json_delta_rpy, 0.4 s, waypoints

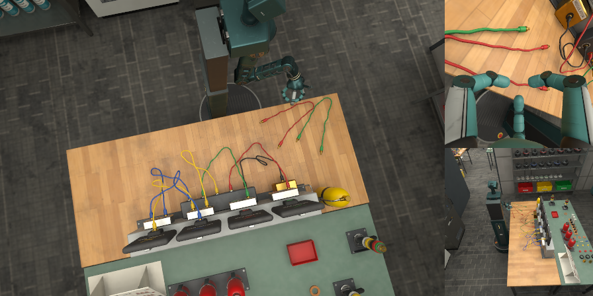R 296 -196 95, -16 -68 -72, -98 0 22, 35, tips 0 -26 136, 23 13 137, -23 13 136. Base. Camera -199 -563 1482, 3 14 -99, 98 -22 0

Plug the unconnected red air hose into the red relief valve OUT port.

{"arm": {"position": {"x": -67.9, "y": -25.5, "z": -12.4}, "rotation": {"roll": 4.8, "pitch": 0.8, "yaw": -25.6}, "thumb": {"thumb_x": 0.0, "thumb_y": -0.4, "thumb_z": -0.3}, "index": {"index_x": 0.2, "index_y": 0.5, "index_z": -0.5}, "middle": {"middle_x": -0.2, "middle_y": -0.2, "middle_z": 0.2}}, "base": {"forward": 0.1, "left": 0.0, "turn_left": 0.0}}
